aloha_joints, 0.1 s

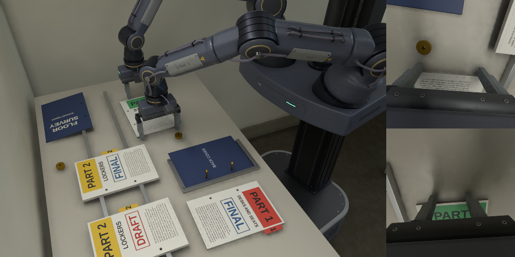R joints 27 48 0 90 -33 36 -79, 472 -398 766, 0 -2 -100, -98 20 0, 58. L joints -30 88 15 47 -37 62 -47, 518 -173 765, 0 1 -100, 98 -20 0, 110. Torso joints 518. Base. Camera 938 590 1510, -45 -62 -65, -81 59 0
[-0.518, 1.538, 0.254, 0.825, -0.647, 1.088, -0.827, 1.00, 0.471, 0.841, 0.006, 1.576, -0.580, 0.634, -1.377, 0.52, 0.518, 0.000, 0.000, 0.000]

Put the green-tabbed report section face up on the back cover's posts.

[-0.519, 1.545, 0.262, 0.814, -0.640, 1.086, -0.830, 1.00, 0.469, 0.843, 0.015, 1.579, -0.575, 0.634, -1.382, 0.52, 0.518, 0.000, 0.000, 0.000]
